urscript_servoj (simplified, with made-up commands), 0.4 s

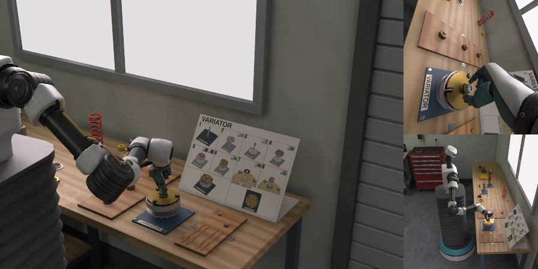R joints -22 56 117 59 -45 -38, 371 -369 117, 20 -17 -96, 63 78 0, 18, tips 15 24 124, 16 70 126, 6 44 74, -10 40 66, -21 40 59. Torso joints 439. Base. Camera -1043 -1230 1028, 82 41 -40, 45 -89 0
servoj([-0.3861, 0.9850, 2.0375, 1.0321, -0.7877, -0.6593])
rq_move(207)
set_thumb([0.015, 0.024, 0.124])
set_index([0.016, 0.070, 0.126])
set_middle([0.006, 0.044, 0.074])
set_ring([-0.010, 0.040, 0.066])
set_little([-0.021, 0.040, 0.059])
set_torso([0.439])
set_base([0.000, 0.000, 0.0000])

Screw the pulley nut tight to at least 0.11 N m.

servoj([-0.1671, 0.9930, 1.8297, 1.5628, -1.1437, -1.5440])
set_thumb([0.016, 0.024, 0.124])
set_index([0.015, 0.070, 0.125])
set_little([-0.021, 0.040, 0.060])
